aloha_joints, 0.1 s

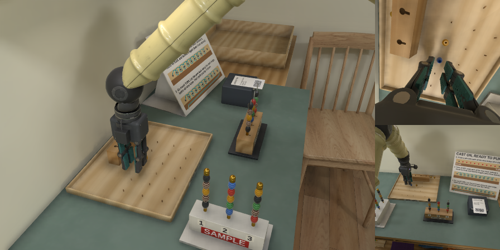R joints 123 -7 12 78 -9 -45 -77, 874 -47 853, 0 0 -100, -100 -9 0, 26. Torso joints 602. Base. Camera 454 513 1443, 35 -75 -57, -91 -42 0
[2.141, -0.117, 0.201, 1.358, -0.155, -0.788, -1.347, 0.23, 0.602, 0.000, 0.000, 0.000]

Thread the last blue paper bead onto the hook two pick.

[2.114, -0.120, 0.197, 1.352, -0.160, -0.765, -1.344, 0.23, 0.602, 0.000, 0.000, 0.000]
